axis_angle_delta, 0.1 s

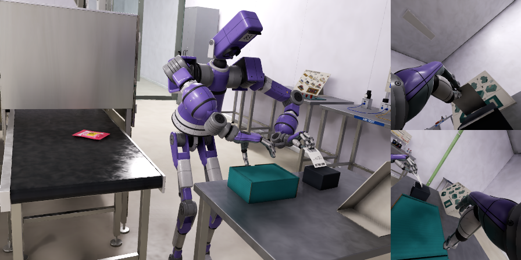R 625 -91 178, 21 42 -88, 40 79 47, 87, tips 15 -4 125, 21 98 125, 4 98 125, -13 99 122. L 480 315 148, 93 9 -34, -34 -2 -94, 0, tips 15 -40 124, 24 -51 125, 6 -52 124, -10 -40 61. Base. Camera 1661 -908 612, -86 44 -26, 43 90 9

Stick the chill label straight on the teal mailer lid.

right position: 0.0 0.0 0.0; gripper: 8.7; thumb: 0.0 0.0 0.0; index: 0.0 -0.1 0.0; middle: 0.0 0.0 0.1; ring: 0.0 0.0 0.0
left position: -0.3 -0.1 1.6; rotation: -0.07 -0.84 -0.54 0.3; gripper: 0.0; thumb: 0.1 -0.9 -0.3; index: -0.2 0.5 -0.2; middle: 0.0 0.3 -0.2; ring: 0.0 0.0 -0.2
base: 0.0 0.0 0.0
